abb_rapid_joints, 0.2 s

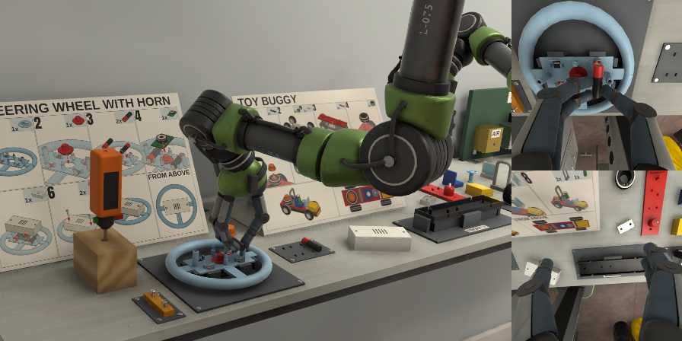R joints 0 24 84 43 -108 84, 618 -139 193, 14 5 -99, 30 -95 0, 126, tips 0 -75 146, 12 74 147, -12 74 147. L joints 37 -4 98 38 -109 73, 382 365 57, 0 0 -100, 20 -98 0, 9, tips 0 13 145, 12 -13 146, -12 -12 146. Torso joints 735. Base. Camera -691 721 524, 90 -32 -28, -31 -95 7
T_ROB_R: MoveAbsJ [-0.4,24.3,83.7,43.0,-108.1,83.5], vmax, fine, tool0;
T_ROB_R: g_MoveTo 126.1;
T_ROB_R: Set_thumb [0.0,-74.8,145.6];
T_ROB_R: Set_index [11.5,73.6,146.7];
T_ROB_R: Set_middle [-11.5,73.6,146.7];
T_ROB_L: MoveAbsJ [36.7,-3.8,97.8,38.1,-109.1,72.7], vmax, fine, tool0;
T_ROB_L: g_MoveTo 8.7;
T_ROB_L: Set_thumb [0.0,13.3,144.7];
T_ROB_L: Set_index [11.5,-12.8,145.8];
T_ROB_L: Set_middle [-11.5,-12.2,145.9];
Set_torso [734.6];
Set_base [0.0,0.0,0.0];

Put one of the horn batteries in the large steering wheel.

T_ROB_L: MoveAbsJ [36.7,-3.7,96.7,37.9,-108.3,72.0], vmax, fine, tool0;
T_ROB_L: g_MoveTo 0.0;
T_ROB_L: Set_thumb [0.0,5.6,141.7];
T_ROB_L: Set_index [11.5,-6.1,143.1];
T_ROB_L: Set_middle [-11.5,-6.5,143.7];
Set_base [-0.2,0.1,0.0];
